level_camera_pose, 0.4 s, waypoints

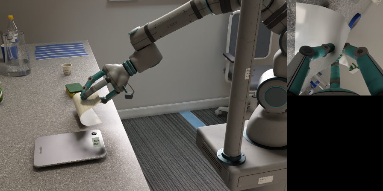R -215 520 1118, -84 51 -20, -49 -86 -12, 2, tips 0 -12 178, 8 5 178, -9 5 178. Camera 1521, 0 42 91, 100 0 0
R446630529416551480451414488002t500500500i500500500m500500500

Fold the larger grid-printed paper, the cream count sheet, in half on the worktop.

R446630529411541478460409490000t500502499i497498498m503498499
